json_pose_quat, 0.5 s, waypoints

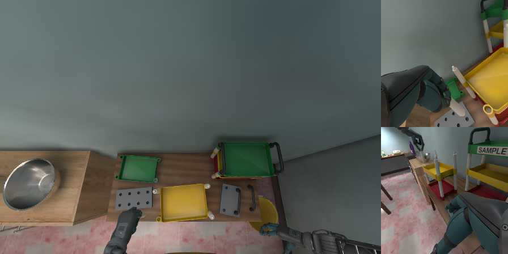R -21 -381 214, -50 36 -78, 69 71 -11, 96, tips 15 -12 123, 21 106 124, 4 106 125, -13 107 122. L 98 224 328, 2 -1 -100, -100 0 -2, 0, tips 15 -40 124, 25 -56 126, 6 -53 124, -10 -43 56. Base. Head 0 69. Camera 216 0 1079, 36 0 -93, 0 -100 0
{"right": {"position": [-0.021, -0.381, 0.214], "rotation": [0.320, -0.371, -0.869, -0.072], "gripper": 0.096, "thumb": [0.015, -0.012, 0.123], "index": [0.021, 0.106, 0.124], "middle": [0.004, 0.106, 0.125], "ring": [-0.013, 0.107, 0.122]}, "left": {"position": [0.098, 0.224, 0.328], "rotation": [0.004, -0.706, 0.708, -0.013], "gripper": 0.000, "thumb": [0.015, -0.040, 0.124], "index": [0.025, -0.056, 0.126], "middle": [0.006, -0.053, 0.124], "ring": [-0.010, -0.043, 0.056]}, "base": [0.000, 0.000, 0.000], "head": [0.001, 1.200]}

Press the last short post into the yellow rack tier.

{"right": {"position": [-0.022, -0.381, 0.214]}, "left": {"position": [0.072, 0.155, 0.341], "rotation": [0.002, -0.706, 0.708, -0.014], "thumb": [0.016, -0.049, 0.120], "index": [0.023, -0.049, 0.123], "middle": [0.006, -0.050, 0.123], "ring": [-0.010, -0.042, 0.056]}, "head": [-0.002, 1.200]}
